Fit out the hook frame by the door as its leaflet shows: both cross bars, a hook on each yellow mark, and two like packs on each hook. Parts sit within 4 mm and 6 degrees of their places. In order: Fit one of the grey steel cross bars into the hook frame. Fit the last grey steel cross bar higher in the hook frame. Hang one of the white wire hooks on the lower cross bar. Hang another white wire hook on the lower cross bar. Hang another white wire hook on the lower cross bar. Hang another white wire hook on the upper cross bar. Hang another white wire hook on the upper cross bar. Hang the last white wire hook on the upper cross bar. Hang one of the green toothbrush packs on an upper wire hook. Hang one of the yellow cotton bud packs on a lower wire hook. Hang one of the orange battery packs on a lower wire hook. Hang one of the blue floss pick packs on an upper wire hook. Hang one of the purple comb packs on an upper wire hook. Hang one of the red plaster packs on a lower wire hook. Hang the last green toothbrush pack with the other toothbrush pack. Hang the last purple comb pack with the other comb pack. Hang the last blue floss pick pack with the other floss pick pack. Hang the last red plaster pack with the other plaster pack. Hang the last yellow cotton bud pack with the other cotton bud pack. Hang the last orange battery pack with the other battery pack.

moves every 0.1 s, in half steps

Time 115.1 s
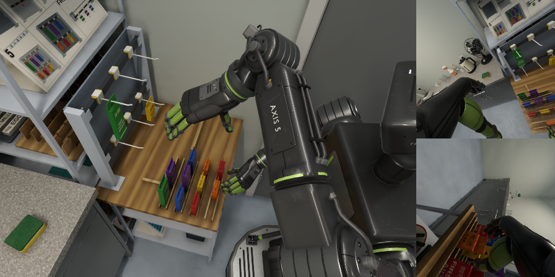C553 R528737372425563521473500404062t515508624i521585626m504585626r488586622l472588609e642712393 L501616342500600500600500497096t515512623i521394624m504394625r487393622l472396602e538591269

R488528478e486506510
R487520494e484506520
R492508501e489504516
Re495500507
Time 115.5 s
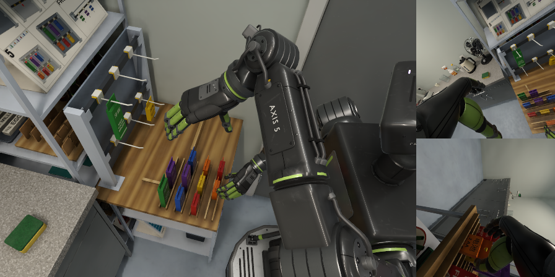C553 R525740371425563520473500404062t515508624i521585626m504585626r488586622l472588609e639713396 L501616342500600500600500497096t515512623i521394624m504394625r487393622l472396602e538591269

R500498498
hold
R500498498
hold
R498502500
